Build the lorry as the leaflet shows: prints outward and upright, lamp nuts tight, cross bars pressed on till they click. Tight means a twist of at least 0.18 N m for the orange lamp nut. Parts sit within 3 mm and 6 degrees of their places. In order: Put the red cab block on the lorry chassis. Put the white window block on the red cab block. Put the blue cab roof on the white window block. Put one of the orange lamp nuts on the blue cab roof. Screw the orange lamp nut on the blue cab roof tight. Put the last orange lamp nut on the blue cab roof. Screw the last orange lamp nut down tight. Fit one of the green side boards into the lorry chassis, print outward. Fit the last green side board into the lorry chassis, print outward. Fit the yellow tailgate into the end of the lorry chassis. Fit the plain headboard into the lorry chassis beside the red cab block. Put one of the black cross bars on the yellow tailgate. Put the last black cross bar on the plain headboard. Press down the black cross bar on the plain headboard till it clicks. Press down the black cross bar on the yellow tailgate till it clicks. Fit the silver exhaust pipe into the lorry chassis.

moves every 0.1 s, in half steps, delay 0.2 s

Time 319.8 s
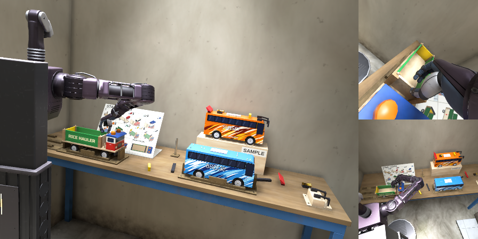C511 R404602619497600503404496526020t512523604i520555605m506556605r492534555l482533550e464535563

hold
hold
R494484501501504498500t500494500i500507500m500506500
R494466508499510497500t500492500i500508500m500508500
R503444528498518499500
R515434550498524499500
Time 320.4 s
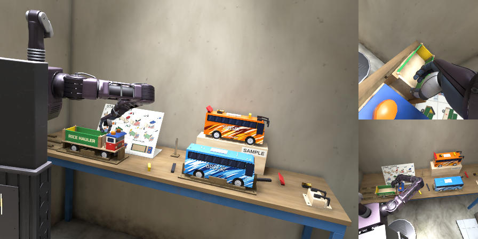C511 R404599619498600503404497529028t512519604i520560605m506560605r492534555l482533550e464534563

R524440561498524499500
R528458559498518499500
R524474544498512499500
R516486530
R507492512
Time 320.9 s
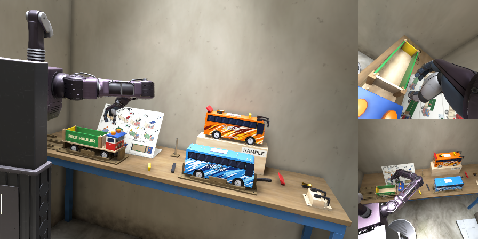C511 R409587632499600502410498544035t512515604i520563605m506564605r492534555l482533550e462530566

R501498503
hold
R498500499
hold
B500499499
B501495498
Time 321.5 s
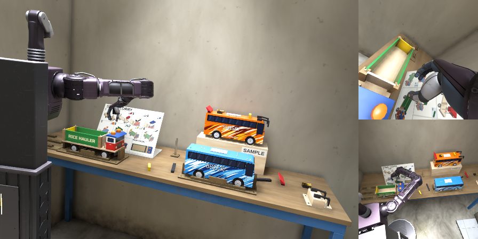C511 R411586634499600502411498545036t512515604i520563605m506564605r492534555l482533550e461530567

R498498499500502500500 B502489496
R501500498 B504483494
B505476491
B506471489
B506466487
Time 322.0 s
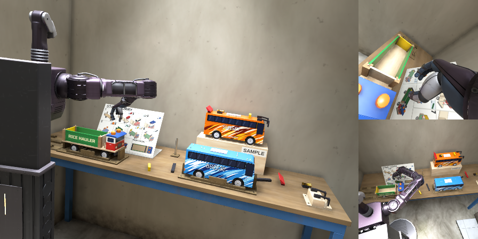C511 R422586634499600502412498548036t512515604i520563605m506564605r492534555l482533550e469530566

B507461485
B508455482
B509451481
B510447480
B510444478
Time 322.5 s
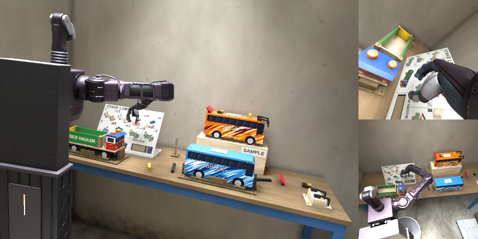C511 R448586632499600502415498552036t512515604i520563605m506564605r492534555l482533550e493530561

B511440477
B511438476
B511436476
B511434474
B512432474
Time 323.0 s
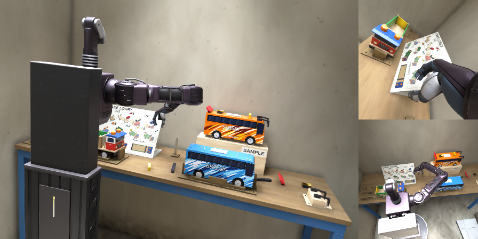C511 R493586627499600502420498560036t512515604i520563605m506564605r492534555l482533550e528530553

B512432474
B512432474
B512433474
B512435474
B511436475
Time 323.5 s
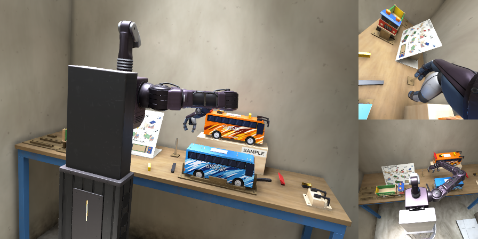C511 R539586616499600502426498567036t512515604i520563605m506564605r492534555l482533550e566530539

B511438476
B511440477
B510444478
B509448480
B509452482
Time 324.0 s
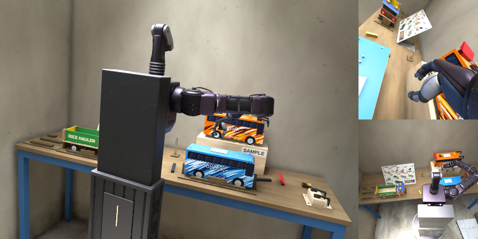C511 R578586603499600502432498573036t512515604i520563605m506564605r492534555l482533550e599530524

B508456483
B507461485
B506467487
B506472489
B505478491
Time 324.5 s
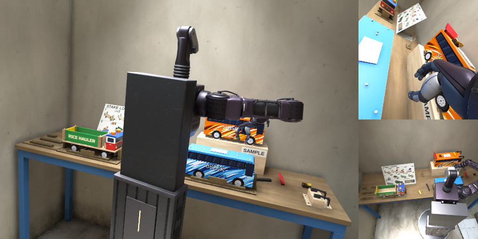C511 R603586593500600502436498577036t512515604i520563605m506564605r492534555l482533550e621530512

B503484494
B502490497
hold
hold
hold
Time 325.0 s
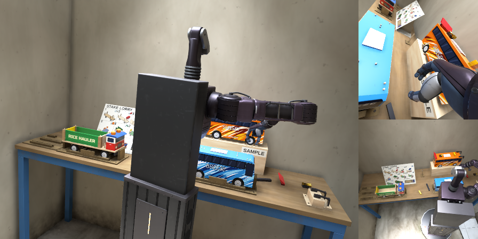C511 R610586590500600502437498578036t512515604i520563605m506564605r492534555l482533550e629530508

R506510499500506500500
R519524500500514500500
R537550503498526499500
R549570506498536499500
R558588507498546499500
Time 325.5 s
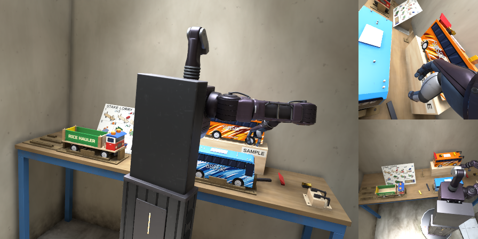C511 R615593590500600501447499585036t512515604i520563605m506564605r492534555l482533550e629532507

R562598505500550500500e498530511
R557602501500548500500e496530514
R549600499500542500500e493534524
R530590498498530499500e492536523
R516574498499518497500e492536523
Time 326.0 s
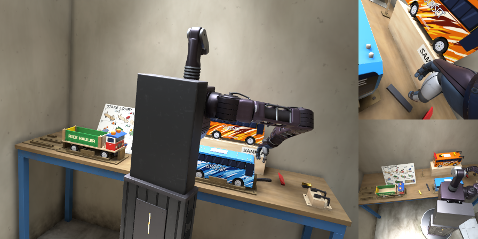C511 R629618591499600500483500599036t512515604i520563605m506564605r492534555l482533550e628539511

R504552501501508498500
R500530500
R498512499
hold
hold
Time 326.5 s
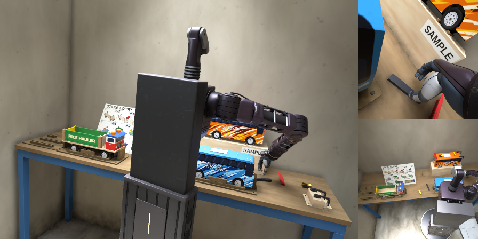C511 R631628591500600500489500599036t512515604i520563605m506564605r492534555l482533550e626546514

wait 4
R498498499
hold
hold
hold
R497510498
R498522496500502500500
R498536496
R497542498500502500500
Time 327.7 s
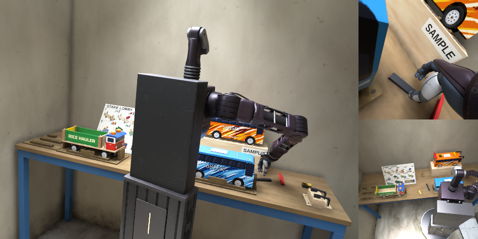C511 R631630590500600500489500599036t512515604i520563605m506564605r492534555l482533550e626547514

R497538498
R498526499
hold
R496504499
hold
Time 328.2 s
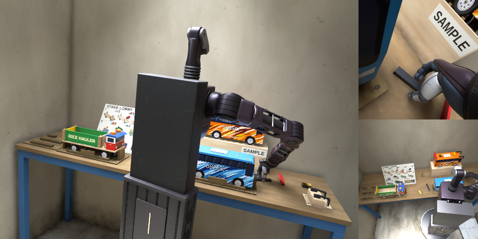C511 R631638590500600500490500599036t512515604i520563605m506564605r492534555l482533550e624553515

Rt500505500i500495500m500495500
hold
Rm500495500
Rt500504500i500495500m500495500
Rt500504500i500495500m500495500
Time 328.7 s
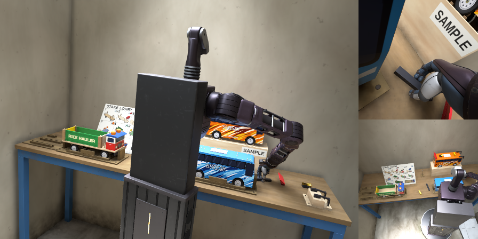C511 R631638590500600500490500599027t512519604i520558605m506559605r492534555l482533550e624553515

R498498499i500495500m500495500
Rt500504500i500495500m500495500
Rt500504500i500495500m500495500
Rt500504500i500495500m500495500
Rt500502499i500499499m499499499
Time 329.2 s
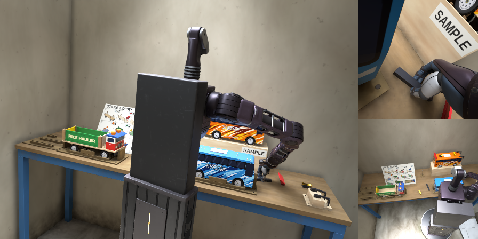C511 R631638590500600500490500599016t512523605i520552606m506552605r492534555l482533550e624553515

Rt501507498i499498499m499498498r500500499l500500499
Rt501509497r500500497l500500498
Ri499496499m500497499
Rt501507499m500496499l501500498
Rt500506499r500500498l501500498
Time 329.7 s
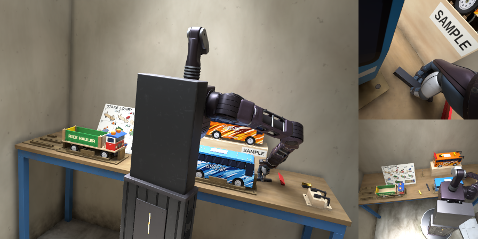C511 R631638590500600500490500599014t513525604i519552605m505552605r492534553l482533548e624553515

Rr500500498
hold
R497496501t500508498i500496499m500497499r500500498l500500498
R497484501
R497466501
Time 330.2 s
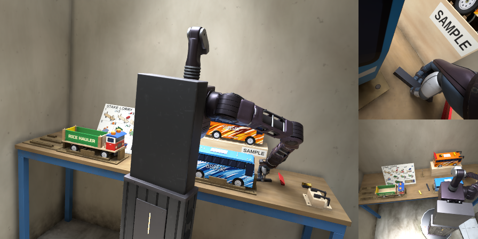C511 R631637590500600500490500599014t512524604i520551605m505551605r492534550l483533546e624553515

R501434506500492500500
R502406511500484500500r499501499l500501499e514452485
R496386517500478500500
R483376518500474500500
R465376517500474500500
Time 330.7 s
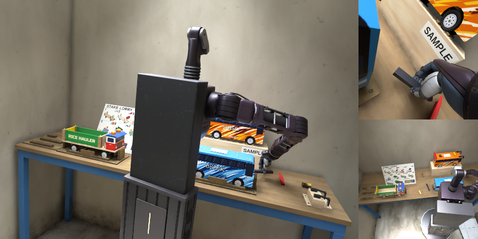C511 R631617593500600500479500598014t512524604i520551605m505551605r492534549l482534544e627544513

R449382512498478499500e506446494
R432392508498482499500e504446493
R425404505500486500500e502452494
R428426500499490502500e499462497
R436442499499494502500
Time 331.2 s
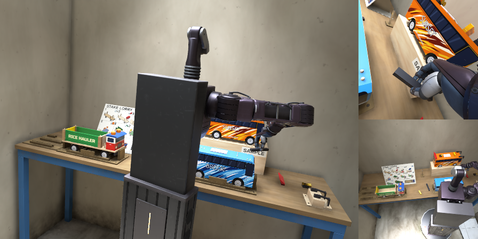C511 R617590595501600500463500593014t512524604i520551605m505551605r491534549l482534544e628531510

R453464498
R469476499
R484490499
hold
R498500499500498500500
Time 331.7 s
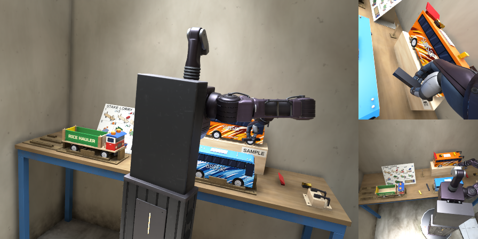C511 R608583595500600500461500592014t512524604i520551605m505551605r491534549l482534544e628526510

R498500499
Rt502507499r500501499l500501500
hold
B500501501
B498506503
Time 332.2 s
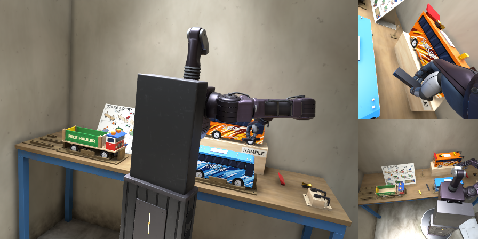C511 R608583595500600500460500592014t513524605i520551605m505551605r491535548l482535544e628526510

B496514506
B493522509
B491530512
Rt500508498 B489537515
B487543519
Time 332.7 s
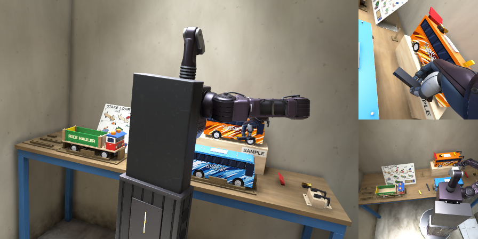C511 R598583599500600500458500591014t513524605i520551605m505551605r491535548l482535544e620526515

B485548521
B483555524
B482559525
B480564528
B479566529
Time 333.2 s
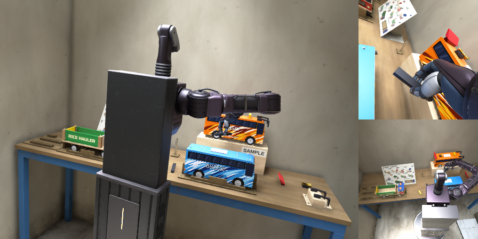C511 R563583610500600500451500587014t512524605i520551605m505551605r491535548l482535544e591526528

B478569530
B477571530
B477572531
B476573532
B477572531
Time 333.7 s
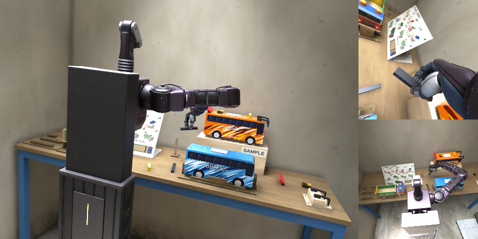C511 R514583621500600500442500581014t512524605i520551605m505551605r491535548l482535544e551526542

B478570530
B479568529
B479565528
B481560526
B482557525
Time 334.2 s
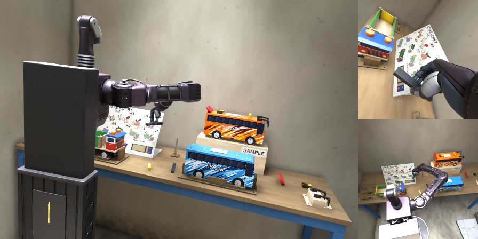C511 R459583626500600500433501574014t512524605i520551605m505551605r491535548l482535544e510526551

B484552522
B486545519
B488538516
B490532514
B493524511
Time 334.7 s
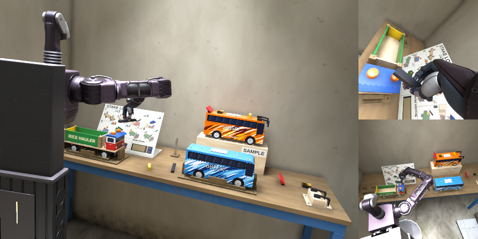C511 R428583626500600500428500570014t512524605i520551605m505551605r491535548l482535544e479526555

B495517508
B497509504
hold
hold
hold
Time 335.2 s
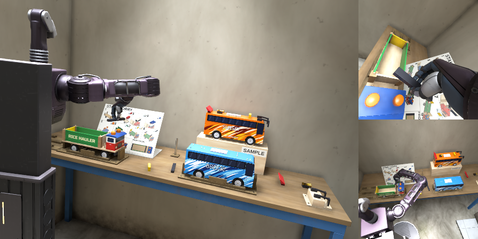C511 R418583626500600500427500568014t512524605i520551605m505551605r491535548l482535544e470526556

hold
hold
hold
hold
hold
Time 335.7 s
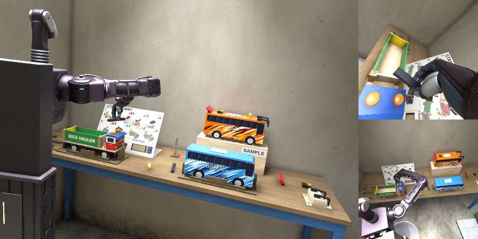C511 R418583626500600500427500568014t512524605i520551605m505551605r491535548l482535544e470526556

R483500501500498500500
R463502505500496500500
R431506510500492500500
R406512515500488500500
R385516518500484500500e438498569
R374518517502482501500
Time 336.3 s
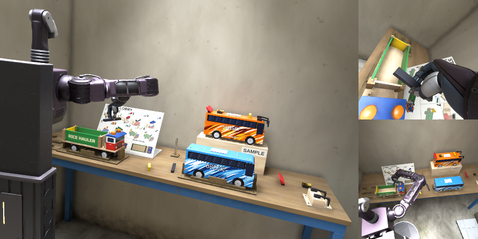C511 R406584628500600499423500564014t512524605i520551605m505551605r491535548l482535544e465526564

R371518513502482501500
R371520511502480501500
R371520511500478500500e407512561
R371518511502474501500
R375520508502474501500
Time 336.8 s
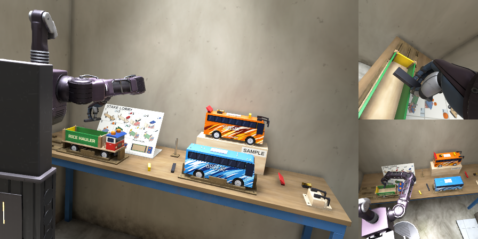C511 R374589632500600499413500550014t512524605i520551605m505551605r491535548l482535544e444528581

R383522507502474501500
R403528506502478501500
R430532504502484501500
R464530500
R487524498500496500500
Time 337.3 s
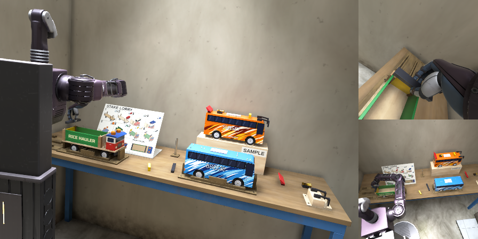C511 R347597635500600500405500530014t512524605i520551605m505551605r491535548l482535544e422537590

R498514499
hold
hold
hold
hold
R501504496502500497500e500490500
